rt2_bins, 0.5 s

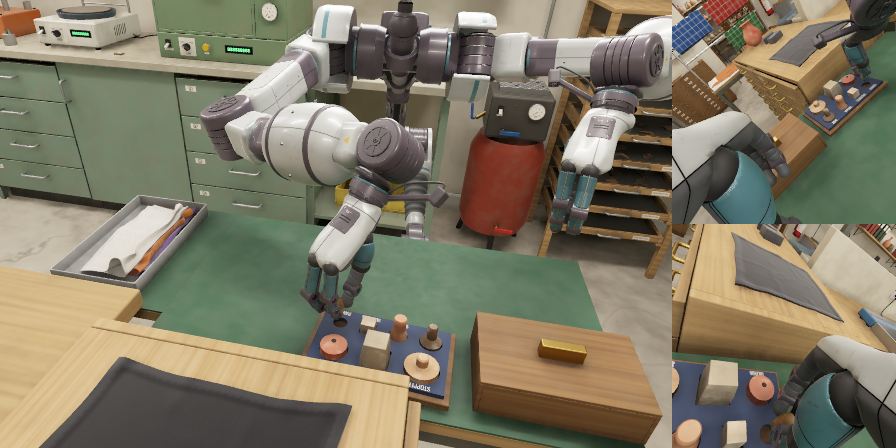R 923 -47 68, 1 -1 -100, 79 -62 2, 10, tips 22 41 153, 30 72 155, 6 71 154. L 771 305 188, 0 1 -100, -94 33 0, 49, tips 21 -23 153, 30 -93 155, 6 -93 155. Camera 1501 22 576, -84 -11 -53, -15 99 3

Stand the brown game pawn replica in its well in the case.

0 129 131 123 128 128 128 255 128 128 128 128 128 128 128 128 128 128 128 128 128 128 128 149 128 128 128 128 128 128 128 128 128
